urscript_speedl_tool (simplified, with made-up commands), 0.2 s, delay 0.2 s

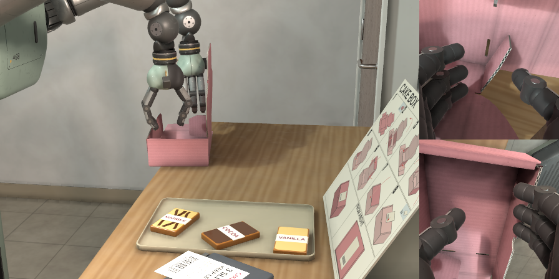R -114 402 1435, 0 100 -1, -98 0 -18, 48, tips 0 -34 145, 23 32 147, 0 32 147, -23 32 147. L -51 409 1615, 6 99 -8, -5 9 99, 44, tips 0 33 145, 23 -33 147, 0 -29 147, -23 -29 147. Base. Camera 508, 0 30 95, 100 2 0

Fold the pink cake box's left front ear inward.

right: speedl(in_tool([-0.009, -0.013, 0.003, 0.02, 0.00, 0.70]), a=5)
right: rq_move(150)
right: set_thumb([0.000, -0.005, 0.000])
right: set_index([0.000, 0.007, 0.000])
right: set_middle([0.000, 0.005, 0.000])
right: set_ring([0.000, 0.000, 0.000])
left: speedl(in_tool([-0.013, 0.059, -0.006, -0.03, -0.03, 0.06]), a=5)
left: rq_move(138)
left: set_thumb([0.000, 0.012, 0.000])
left: set_index([0.000, -0.013, 0.000])
left: set_middle([0.000, -0.013, 0.000])
left: set_ring([0.000, -0.014, 0.000])
set_base([0.000, 0.000, 0.00])
